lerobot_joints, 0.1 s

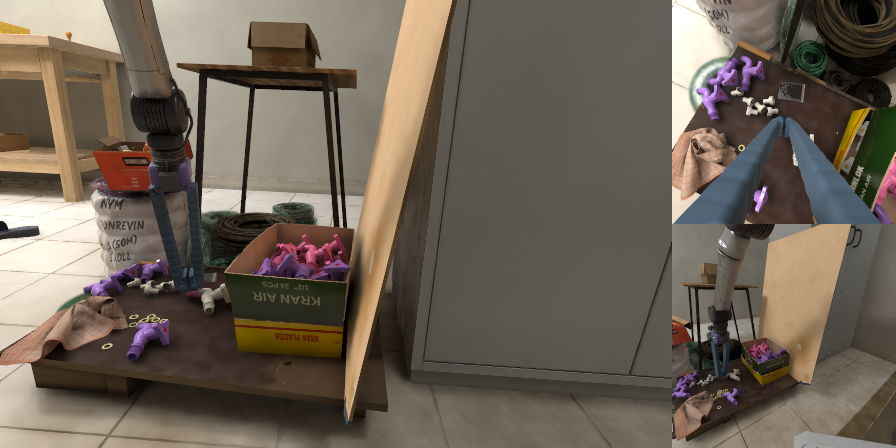R joints 34 99 48 -1 20 -7, 783 -520 151, 18 -13 -98, -46 -89 3, 0. Torso joints 10. Camera -67 -225 560, 71 -65 -29, -67 -74 4
{"j1.pos": 34.5, "j2.pos": 99.4, "j3.pos": 47.7, "j4.pos": -0.8, "j5.pos": 20.2, "j6.pos": -6.7, "grip.pos": 0, "t1.pos": 9.9}

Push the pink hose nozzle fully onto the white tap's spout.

{"j1.pos": 34.8, "j2.pos": 98.1, "j3.pos": 53.4, "j4.pos": -0.1, "j5.pos": 16.5, "j6.pos": -7.7, "grip.pos": 0, "t1.pos": 9.5}
